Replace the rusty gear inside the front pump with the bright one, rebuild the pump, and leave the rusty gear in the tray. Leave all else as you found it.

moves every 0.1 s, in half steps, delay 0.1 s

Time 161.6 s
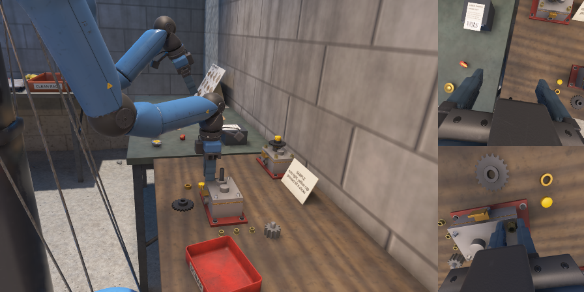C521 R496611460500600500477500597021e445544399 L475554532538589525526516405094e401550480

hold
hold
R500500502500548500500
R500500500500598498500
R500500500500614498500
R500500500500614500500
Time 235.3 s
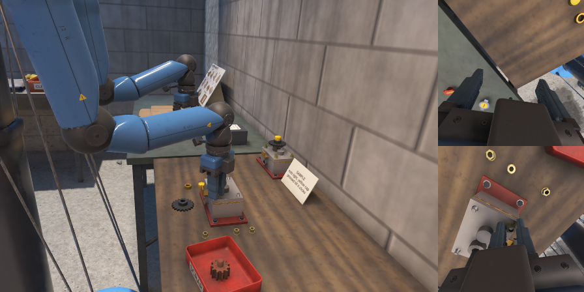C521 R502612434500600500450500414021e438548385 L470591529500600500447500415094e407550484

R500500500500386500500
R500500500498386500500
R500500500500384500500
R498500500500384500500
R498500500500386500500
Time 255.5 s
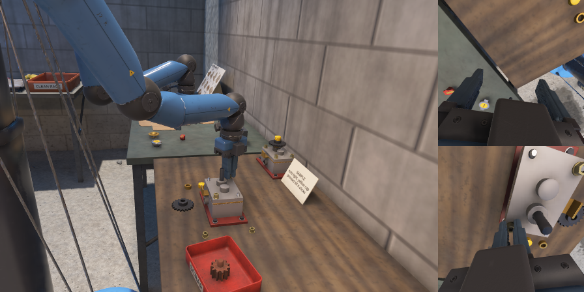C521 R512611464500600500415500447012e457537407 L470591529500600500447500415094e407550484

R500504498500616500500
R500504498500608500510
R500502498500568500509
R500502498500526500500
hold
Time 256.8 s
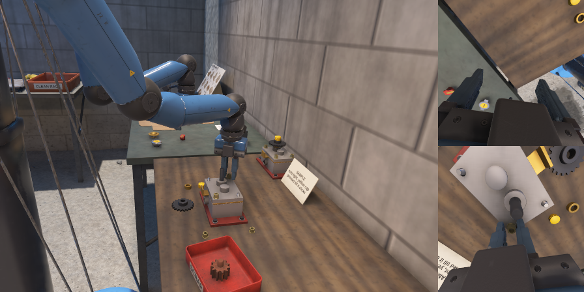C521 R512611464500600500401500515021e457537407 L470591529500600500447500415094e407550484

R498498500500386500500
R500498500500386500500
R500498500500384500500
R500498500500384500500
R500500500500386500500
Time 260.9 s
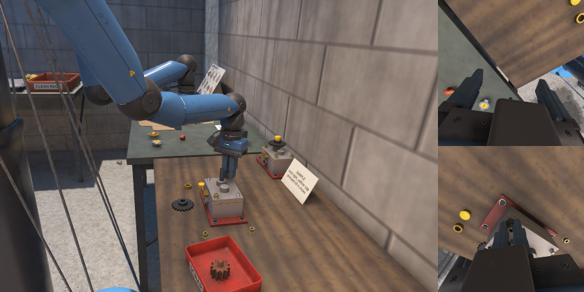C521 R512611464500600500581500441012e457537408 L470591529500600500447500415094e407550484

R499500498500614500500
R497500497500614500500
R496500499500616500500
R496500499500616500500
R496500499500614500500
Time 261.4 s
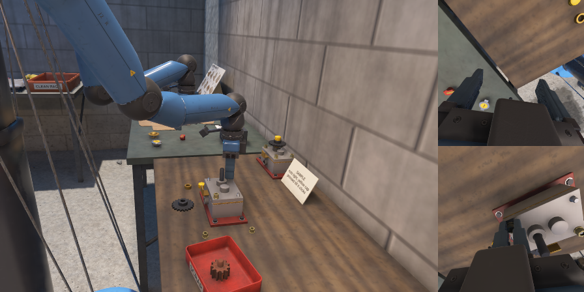C521 R512611464500600500485500401012e457537408 L470591529500600500447500415094e407550484

R498500500500614500500
R498500500500614500500
R498500500500614500500
R498500500500616498500
R498500500500616498500
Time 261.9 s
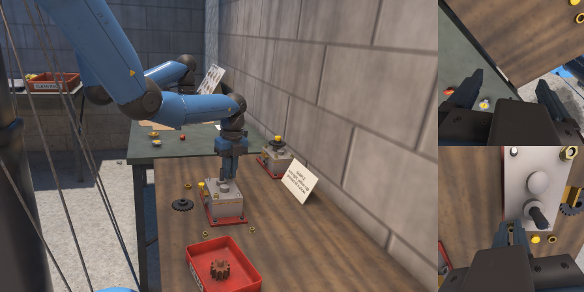C521 R512611464500600500405500467012e457537408 L470591529500600500447500415094e407550484

R498500500500606500510
R498500501500566500509
R498500500500524500500
hold
hold
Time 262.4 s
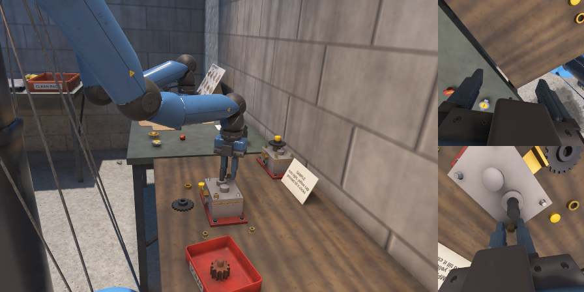C521 R511611464500600500405500530021e457538407 L470591529500600500447500415094e407550484

hold
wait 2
R502500500500452500500
R502500500500402500500
R500498500500386500500
R498498500500386500500
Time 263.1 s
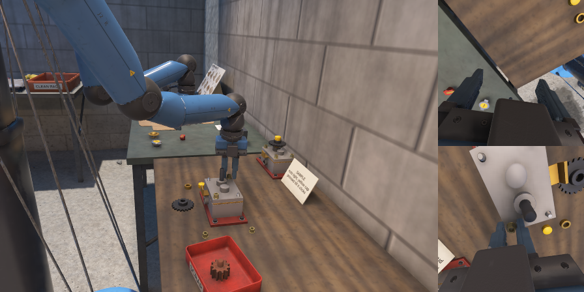C521 R512611464500600500401500483021e457537408 L470591529500600500447500415094e407550484

R498500500500386500500
R500500500500384500500
R500500500500384500500
R500500500500386500500
R500500500500386500500
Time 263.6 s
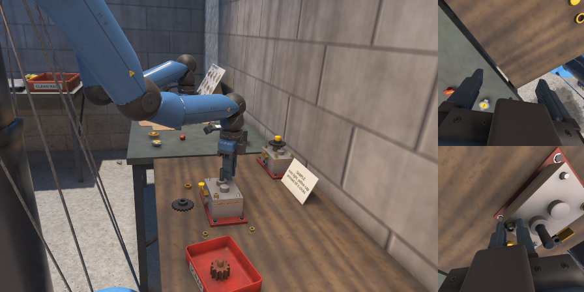C521 R511611464500600500470500405021e457538407 L470591529500600500447500415094e407550484

R500498500500384500500
R500498500500384500500
R500500500500386500500
R500500500500386500500
R500498500500386500500
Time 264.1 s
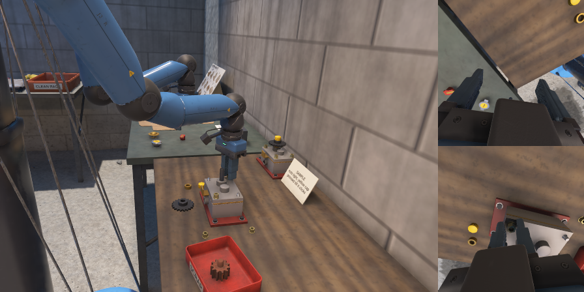C521 R511611464500600500570500429021e457538407 L470591529500600500447500415094e407550484

R500498500500386500500
R500500500498384500500
R500500500498384500500
R500500500500386500500
R500500500500386500500
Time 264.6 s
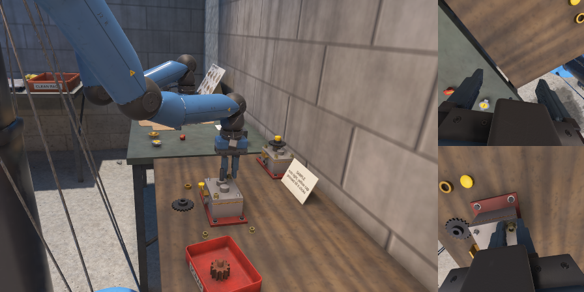C521 R512611464500600500595500530021e457537408 L470591529500600500447500415094e407550484

R498500500500386500500
R498498500500384500500
R500500500500384500500
R500500500500386500500
R500500500500394500479
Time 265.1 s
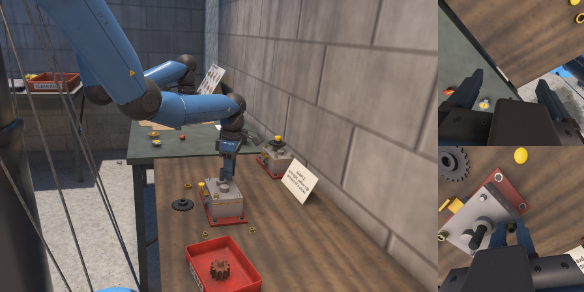C521 R512611464500600500518500598021e457537408 L470591529500600500447500415094e407550484

R500500498500434500500
R500498500500476500500
hold
hold
R500500500
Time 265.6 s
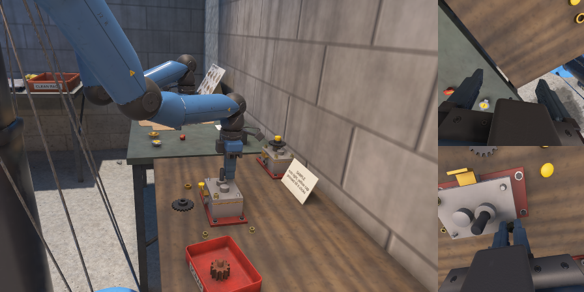C521 R512611464500600500477500597012e457537408 L470591529500600500447500415094e407550484

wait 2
R500500500500548500500
R500500500500598500500
R500500500500614500500
R500500500500614500500
R500500500500614500500
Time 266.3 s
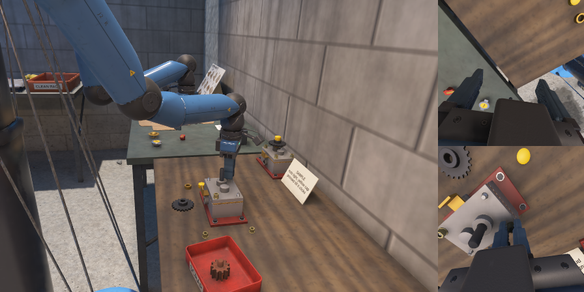C521 R512611464500600500534500594012e457537408 L470591529500600500447500415094e407550484

R500500500500616500500
R500500500500616500500
R500500500500614500500
R500500500500614500500
R500500500500616500500
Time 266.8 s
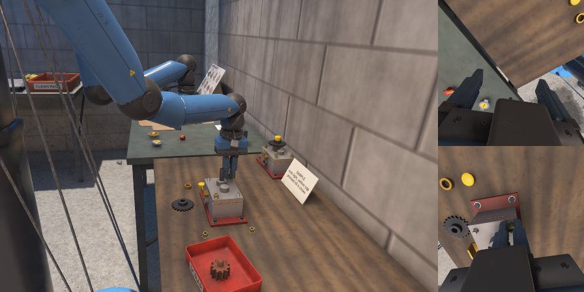C521 R512611464500600500599500513012e457537408 L470591529500600500447500415094e407550484

R500500500500616500500
R500500500500614500500
R500500500500614500500
R500500500500614500500
R500500500500616500500
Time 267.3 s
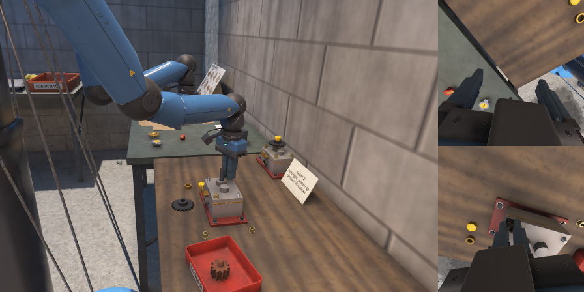C521 R512611464500600500558500418012e457537408 L470591529500600500447500415094e407550484

R500500500500616500500
R500500500500614500500
R500500500500614500500
R500500500500616500500
R500500500500616500500
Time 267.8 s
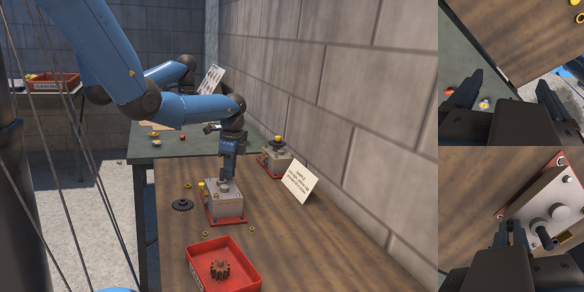C521 R512611464500600500454500411012e457537407 L470591529500600500447500415094e407550484

R500500500500614500500
R500500500500614500500
R500500500500616500500
R500500500500608500510
R500500500500566500509
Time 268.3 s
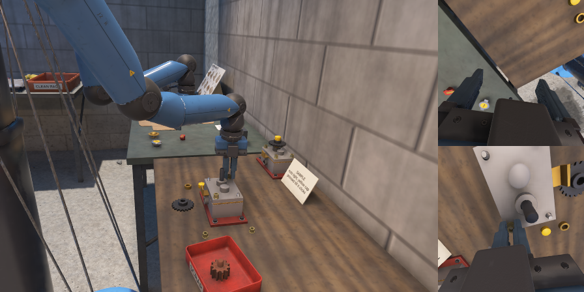C521 R512611464500600500400500500012e457537408 L470591529500600500447500415094e407550484

R500500500500522500500
R500500500500504500500
hold
hold
hold
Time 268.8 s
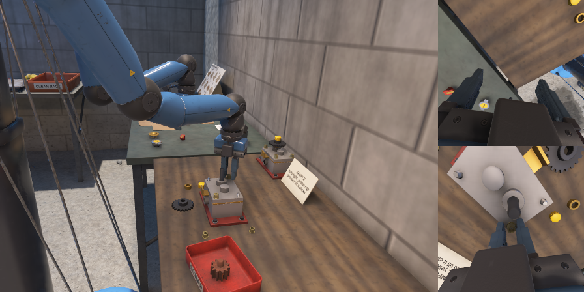C521 R512612464500600500404500530021e457537408 L470591529500600500447500415094e407550484

hold
R498498500500450500500
R498500500500402500500
R500500500500388500500
R500500500500386500500
R500498500500386500500
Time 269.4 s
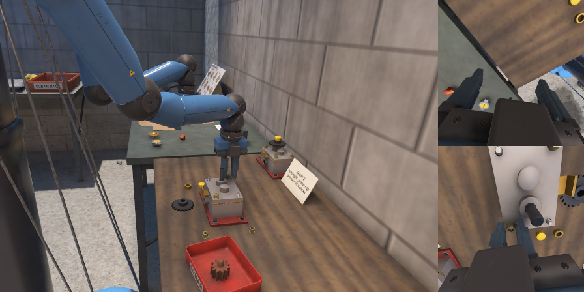C521 R512611464500600500407500462021e457537407 L470591529500600500447500415094e407550484

R500500500500384500500
R500500500500384500500
R500498498500386500500
R500498498500386500500
R498500500500386500500
